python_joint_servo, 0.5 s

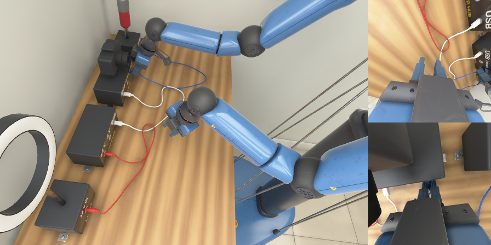R joints 6 27 63 2 -69 -6, 674 -268 50, 37 0 -93, 0 -100 0, 11. L joints -27 6 99 0 -84 74, 495 2 80, 32 -16 -93, 67 -66 34, 28. Torso joints 793. Base. Camera 482 405 731, -4 -56 -83, -99 -10 11
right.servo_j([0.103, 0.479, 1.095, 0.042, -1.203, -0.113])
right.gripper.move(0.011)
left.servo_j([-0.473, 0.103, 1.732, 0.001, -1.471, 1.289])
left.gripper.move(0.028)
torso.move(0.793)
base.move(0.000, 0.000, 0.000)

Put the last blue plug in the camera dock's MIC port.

right.servo_j([0.103, 0.446, 1.154, 0.039, -1.213, -0.112])
right.gripper.move(0.000)
left.servo_j([-0.474, 0.101, 1.736, 0.001, -1.472, 1.290])
base.move(0.001, 0.000, 0.001)
